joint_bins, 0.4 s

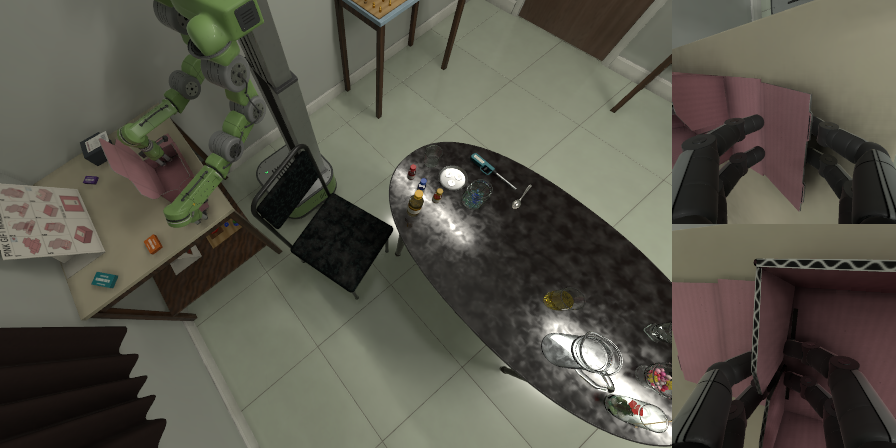R joints -17 -8 71 35 29 -125 -35, 518 -133 16, 2 -25 -97, -5 97 -25, 0, tips 18 -7 145, 18 6 144, -18 5 145, -18 -7 146. L joints 22 -1 66 28 82 -135 -58, 513 234 29, -2 -56 -83, 3 83 -56, 40, tips 19 28 146, 18 -28 147, -18 -28 147, -18 28 147. Torso joints 656. Base. Camera 209 1085 1092, -12 -34 -93, -79 60 -13

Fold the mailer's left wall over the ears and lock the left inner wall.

128 128 128 128 128 128 128 0 128 128 128 128 128 128 128 128 128 128 128 128 120 116 148 128 135 122 143 81 128 128 128 128 128 128 128 128 128 128 128 128 128 128 128 128
